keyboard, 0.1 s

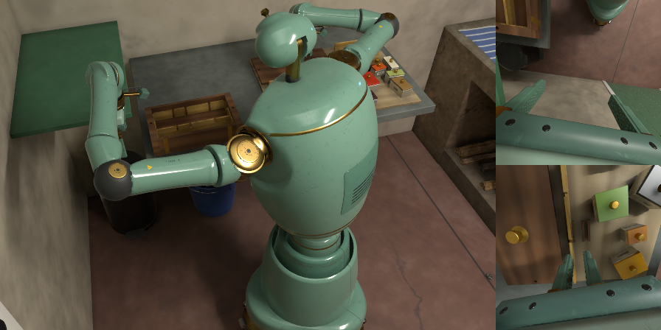R 170 1017 1489, -1 100 0, 39 0 -92, 19. L -368 896 971, 0 100 0, 18 0 -98, 110. Base. Camera 1124, -1 72 69, 100 2 0

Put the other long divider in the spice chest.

R> d10 f4 w7 e2
